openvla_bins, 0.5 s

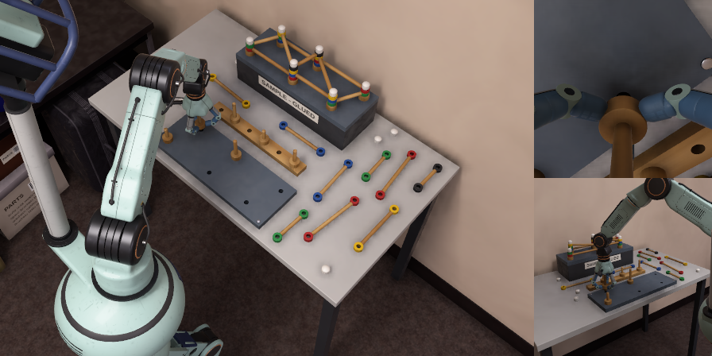R -216 -170 1952, 0 56 83, 46 -73 50, 28, tips 0 -22 132, 19 11 131, -19 11 131. Base. Camera 1576, -1 -55 -83

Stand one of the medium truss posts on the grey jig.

128 133 136 127 128 128 24 128 128 128 128 128 128 128 128 128 128 128 128
